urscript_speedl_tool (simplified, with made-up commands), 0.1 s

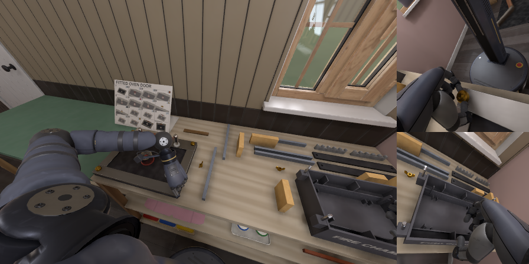R 502 417 92, 0 100 0, 60 0 80, 18, tips 17 24 106, 17 70 107, 7 44 74, -10 40 66, -21 39 60. L -101 561 256, 0 100 0, -48 0 88, 11, tips 17 -29 107, 18 -64 108, 6 -45 62, -11 -42 56, -22 -42 51. Base. Head 28 42. Camera 598, 0 67 74, 100 0 0

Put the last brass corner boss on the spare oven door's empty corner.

right: speedl(in_tool([0.000, 0.000, 0.000, 0.00, 0.00, 0.00]), a=5)
right: rq_move(208)
right: set_thumb([0.000, 0.000, 0.000])
right: set_index([0.000, 0.000, 0.000])
right: set_middle([0.000, 0.000, 0.000])
right: set_ring([0.000, 0.000, 0.000])
right: set_little([0.000, 0.000, 0.000])
left: speedl(in_tool([-0.001, -0.001, 0.023, 0.00, 0.00, 0.00]), a=5)
left: rq_move(255)
left: set_thumb([0.000, 0.000, 0.000])
left: set_index([0.000, 0.000, 0.000])
left: set_middle([0.000, 0.000, 0.000])
left: set_ring([0.000, 0.000, 0.000])
left: set_little([0.000, 0.000, 0.000])
set_base([0.000, 0.000, 0.00])
set_head([0.00, 0.00])
